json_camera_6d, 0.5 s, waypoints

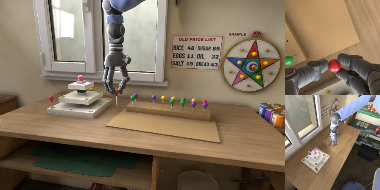R -119 -23 843, -2 96 26, -70 18 -69, 13, tips 0 -18 176, 15 18 178, -15 17 178. Base. Camera 1196, 2 -96 -26
{"arm": {"position": [-0.119, -0.023, 0.843], "rotation": [0.717, 0.194, -0.670, -0.697, 0.176, -0.695], "gripper": 0.013, "thumb": [0.000, -0.018, 0.176], "index": [0.015, 0.018, 0.178], "middle": [-0.015, 0.017, 0.178]}, "base": [0.000, 0.000, 0.000]}

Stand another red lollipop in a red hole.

{"arm": {"position": [-0.233, -0.018, 0.858], "rotation": [0.717, 0.195, -0.669, -0.697, 0.168, -0.697], "gripper": 0.000, "thumb": [0.000, -0.010, 0.173], "index": [0.015, 0.012, 0.175], "middle": [-0.015, 0.011, 0.175]}, "base": [0.000, 0.000, 0.000]}
